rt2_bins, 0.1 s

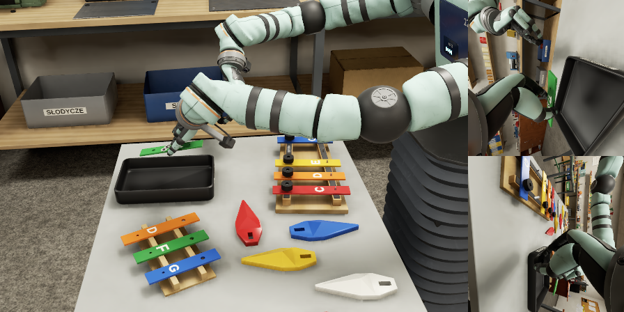R 620 -54 889, 52 25 -82, -43 90 0, 9, tips 13 23 105, 13 52 105, 5 37 53. L 732 71 893, 57 -9 -82, 16 99 0, 11, tips 13 -23 104, 13 -56 105, 5 -37 53. Camera 669 954 1395, -6 -85 -52, -100 9 -4

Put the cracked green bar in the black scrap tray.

0 128 128 128 128 128 128 255 128 128 128 128 129 128 128 128 128 128 128 128 128 128 128 255 128 128 128 128 128 128 128 128 128
